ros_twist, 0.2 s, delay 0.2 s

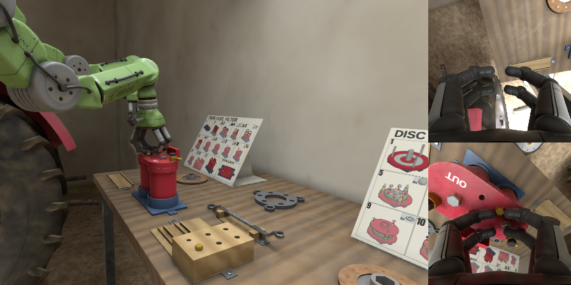R 473 62 953, 11 8 -99, -59 81 0, 13, tips 19 -14 130, 18 15 131, -18 14 130, -18 -14 130. L 529 458 1032, 0 0 -100, -24 -97 0, 15, tips 19 15 131, 18 -16 131, -18 -15 131, -18 16 131. Base. Camera 195 -734 1109, 54 83 -14, 84 -54 2

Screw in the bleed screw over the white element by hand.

right_twist: {linear: {x: -0.036, y: 0.009, z: 0.002}, angular: {x: -0.02, y: 0.00, z: 2.07}}
right_gripper: {position: 0.014}
right_thumb: {thumb_x: 0.000, thumb_y: 0.000, thumb_z: 0.000}
right_index: {index_x: 0.000, index_y: 0.000, index_z: 0.000}
right_middle: {middle_x: 0.000, middle_y: 0.000, middle_z: 0.000}
right_ring: {ring_x: 0.000, ring_y: 0.000, ring_z: 0.000}
left_twist: {linear: {x: 0.000, y: 0.000, z: 0.000}, angular: {x: 0.00, y: 0.00, z: 0.00}}
left_gripper: {position: 0.015}
left_thumb: {thumb_x: 0.000, thumb_y: 0.000, thumb_z: 0.000}
left_index: {index_x: 0.000, index_y: 0.000, index_z: 0.000}
left_middle: {middle_x: 0.000, middle_y: 0.000, middle_z: 0.000}
left_ring: {ring_x: 0.000, ring_y: 0.000, ring_z: 0.000}
cmd_vel: {linear: {x: 0.000, y: 0.000}, angular: {z: 0.00}}
